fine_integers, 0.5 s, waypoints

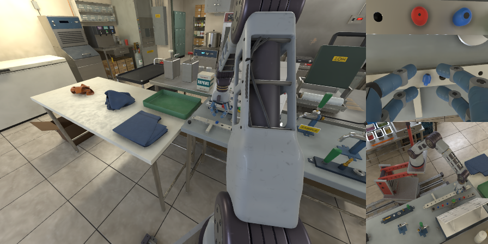R 747 -386 953, -4 -5 -100, -89 -45 6, 27, tips 18 -22 147, 18 21 147, -18 21 146, -18 -21 147. Base. Head -31 37. Camera 289 145 1388, 69 -41 -60, -52 -86 0
74733,-38585,95322,26207,-16123,-140,2660,1847,-2161,14677,1842,2099,14678,-1842,2114,14640,-1842,-2144,14655,0,0,0,-5414,6432

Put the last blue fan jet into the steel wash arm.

74221,-38561,94622,24813,-19391,-131,2674,1847,-2107,14699,1842,2128,14687,-1842,2109,14683,-1842,-2192,14682,4,1,5,-5410,6432
